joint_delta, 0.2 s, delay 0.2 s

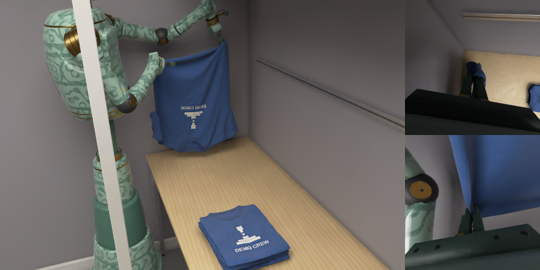R joints 22 -7 -57 100 74 -57 60, 258 263 623, -8 98 -20, 14 -18 -97, 4. L joints 67 23 -25 65 69 -131 60, 627 353 696, 36 21 -91, 14 -98 -17, 6. Torso joints 755. Base. Camera 404 -1722 1072, 4 91 -41, 100 -6 -4

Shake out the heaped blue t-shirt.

R500500500500501501499499 L500500500501500499501501 B500500500
